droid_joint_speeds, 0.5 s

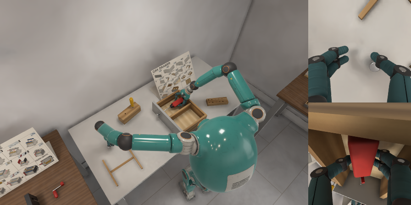R joints 129 30 -137 92 -13 10 -1, 530 20 69, 18 45 -87, -90 -27 -33, 35, tips 0 -22 142, 12 30 148, -12 30 148. L joints 84 95 -105 66 -47 68 116, 391 608 59, -5 -22 -98, -79 60 -9, 45, tips 0 32 145, 12 -31 146, -12 -31 147. Torso joints 451. Base. Camera -333 560 1403, 56 -21 -80, -38 -93 -2

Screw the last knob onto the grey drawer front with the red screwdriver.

[0.00, 0.00, 0.00, 0.00, 0.00, 0.00, 0.00, 0.85, 0.000, 0.000, 0.000, 0.000, 0.000, 0.000, 0.000, 0.000, 0.000, 0.00, 0.11, -0.02, 0.14, -0.38, -0.26, -0.03, 0.64, 0.000, 0.000, 0.000, 0.000, 0.000, 0.000, 0.000, 0.000, 0.000, 0.000, 0.000, 0.000, 0.000]
